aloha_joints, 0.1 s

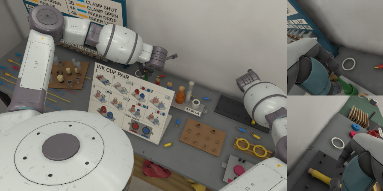R joints 118 31 -115 68 -113 85 -54, 908 -340 60, 8 0 -100, 14 -99 1, 14, tips 24 34 133, 26 82 135, 8 55 92. L joints 133 37 -123 103 69 -90 130, 762 242 142, 2 2 -100, -44 -90 -3, 10, tips 22 -43 152, 34 -75 154, 9 -73 154. Torso joints 467. Base. Camera 40 -209 1059, 51 33 -80, 55 -84 1
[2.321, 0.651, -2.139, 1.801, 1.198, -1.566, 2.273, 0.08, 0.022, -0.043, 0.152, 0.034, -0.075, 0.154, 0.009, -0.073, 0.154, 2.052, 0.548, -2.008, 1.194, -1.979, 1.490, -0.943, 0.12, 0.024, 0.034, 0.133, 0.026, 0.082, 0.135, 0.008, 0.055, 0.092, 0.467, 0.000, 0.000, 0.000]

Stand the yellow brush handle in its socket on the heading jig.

[2.305, 0.645, -2.147, 1.796, 1.186, -1.554, 2.285, 0.00, 0.023, -0.059, 0.147, 0.032, -0.066, 0.151, 0.009, -0.066, 0.151, 2.028, 0.540, -2.011, 1.176, -1.988, 1.470, -0.937, 0.12, 0.024, 0.034, 0.133, 0.026, 0.082, 0.135, 0.008, 0.055, 0.093, 0.466, 0.000, 0.000, 0.000]
